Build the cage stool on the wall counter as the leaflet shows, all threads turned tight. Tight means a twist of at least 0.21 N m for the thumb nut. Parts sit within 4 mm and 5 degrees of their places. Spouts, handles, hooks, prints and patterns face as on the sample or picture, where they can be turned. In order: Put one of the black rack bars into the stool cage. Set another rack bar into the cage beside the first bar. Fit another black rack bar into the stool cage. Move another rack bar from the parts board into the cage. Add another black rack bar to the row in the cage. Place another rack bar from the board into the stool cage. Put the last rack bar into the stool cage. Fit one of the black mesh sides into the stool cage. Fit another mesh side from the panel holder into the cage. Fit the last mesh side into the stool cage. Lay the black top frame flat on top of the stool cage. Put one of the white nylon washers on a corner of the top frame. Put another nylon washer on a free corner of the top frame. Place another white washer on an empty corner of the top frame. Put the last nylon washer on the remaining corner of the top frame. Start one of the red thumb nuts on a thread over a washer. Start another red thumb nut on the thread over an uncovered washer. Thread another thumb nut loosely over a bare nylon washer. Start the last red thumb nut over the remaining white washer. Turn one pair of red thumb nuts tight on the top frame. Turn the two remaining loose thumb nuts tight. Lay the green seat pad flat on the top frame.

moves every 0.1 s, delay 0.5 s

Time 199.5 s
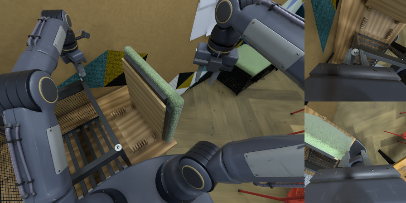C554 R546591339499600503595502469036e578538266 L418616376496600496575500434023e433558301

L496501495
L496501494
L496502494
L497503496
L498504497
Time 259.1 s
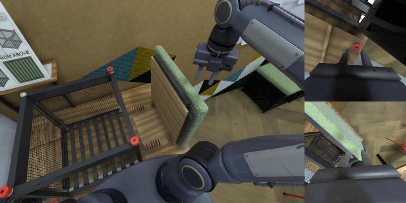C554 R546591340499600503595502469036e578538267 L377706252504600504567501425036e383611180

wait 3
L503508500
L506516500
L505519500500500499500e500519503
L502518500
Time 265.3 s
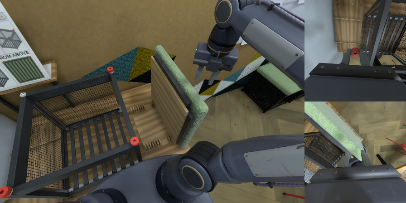C554 R546591340499600503595502469036e579538267 L351607304499600500592501539028e380558232

L502503539500482502500e505513544
L502505538501483502500
L501507537501484501500
L500507532501488501500
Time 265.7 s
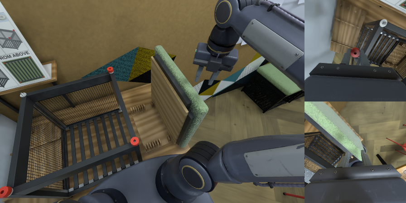C554 R546591340499600503595502469036e579538266 L352608321497600499578503563028e377563249

L499508524500489501500
L499504512501478501500
L500501503502465501500
L500498499502459501500
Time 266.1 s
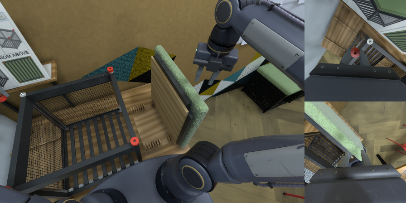C554 R546591340499600503595502469036e579538266 L353610338496600498558504581028e379568267

L501499499502458501500e500500500
L501499499502458501500
L500500498502461501500
L500501499502474501500
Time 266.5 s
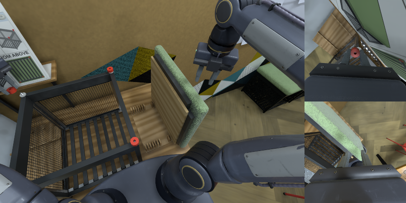C554 R546591339499600503595502469036e579538266 L353613349496600497537504593028e383573280

L501503499
L501503499
L501501499500500500500
L500500499
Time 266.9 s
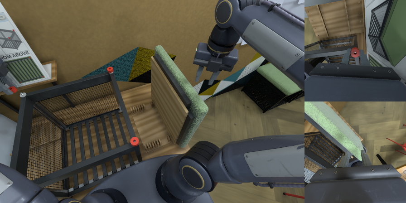C554 R546591339499600503595502469036e579538266 L353613349496600498477501597028e384573280

hold
hold
hold
hold
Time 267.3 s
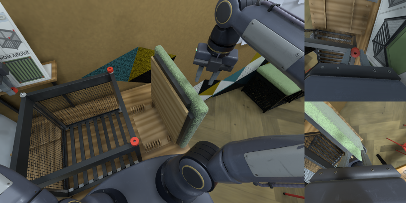C554 R546591339499600503595502469036e579538266 L353614349495600498455499589028e383572279

hold
L501499498
hold
L501499498
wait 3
L503500500
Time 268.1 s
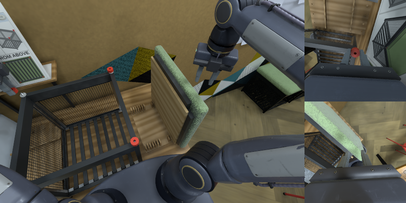C554 R546591339499600503595502469036e579538266 L353615349495600498455500589028e383572279

L505501501
L506502501
L505501501
L505501501
L505503501
L504504501
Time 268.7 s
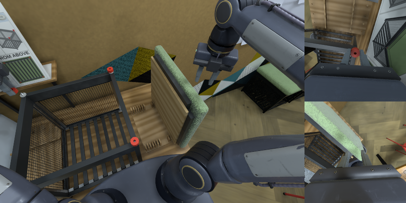C554 R546591339499600503595502469036e579538266 L353615349495600498455500589028e383572278

L502504500
L501504499
L501505499e497506501
L501505499502500499500e495505497
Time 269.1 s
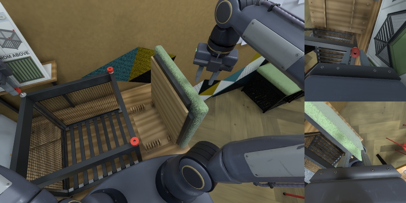C554 R546591339499600503595502469036e579538266 L355616350495600498455499589028e383572278

L501504499505500498500e492502489
L500502499507500498500e491499486
hold
hold
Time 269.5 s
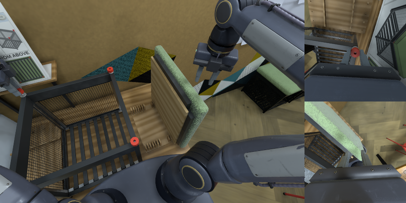C554 R546591339499600503595502469036e579538266 L356618350495600498455500589028e383572278

L501500499500521501500
L500500499500543502500
L500500499499553503500
L500500499499554503500e497506502
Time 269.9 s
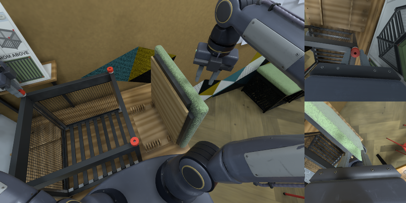C554 R546591339499600503595502469036e579538266 L356620351497600504455495589028e380573274

L500500499499553503500
L501500499499553503500
L501500499499553503500e498505502
L501500499499553503500
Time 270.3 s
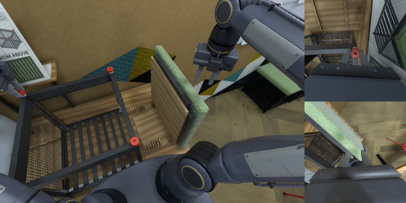C554 R546591339499600503595502469036e579538266 L356620351498600505484495598028e379573273

L501500499499553503500
L501500499499554503500e499504503
L501499499499553503500
L501499499499553504500e498505502
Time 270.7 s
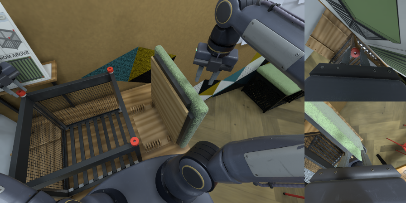C554 R546591339499600503595502469036e579538266 L356620351498600505559497581028e379575274

L501499499499553504500
L501499499499553504500
L501499499499553504500e499504500
L501499499500553504500
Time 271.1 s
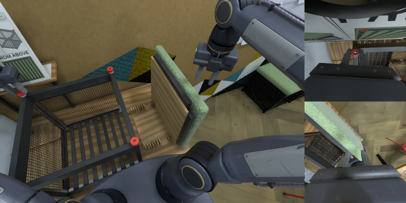C554 R546591339499600503595502469036e579538266 L356620351499600506599500516028e378577274

L501499499500554503500
L501499498500554503500
L501499498500553503500e497505500
L501499498500550503500
